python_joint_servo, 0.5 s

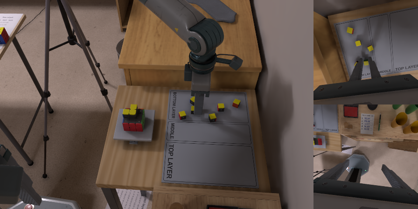R joints 100 36 -78 131 -72 98 -83, 422 -131 1196, 0 0 -100, 0 -100 0, 128. L joints 75 51 -93 85 -99 74 -142, 640 387 890, 0 0 -100, 4 -100 0, 23. Torso joints 814. Base. Camera 648 -196 1603, -14 62 -77, 98 17 -5
right.servo_j([1.751, 0.628, -1.365, 2.290, -1.255, 1.706, -1.442])
right.gripper.move(0.128)
left.servo_j([1.301, 0.883, -1.627, 1.486, -1.726, 1.291, -2.471])
left.gripper.move(0.023)
torso.move(0.814)
base.move(0.000, 0.000, 0.000)

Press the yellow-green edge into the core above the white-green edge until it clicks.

left.servo_j([1.290, 0.880, -1.629, 1.482, -1.733, 1.278, -2.471])
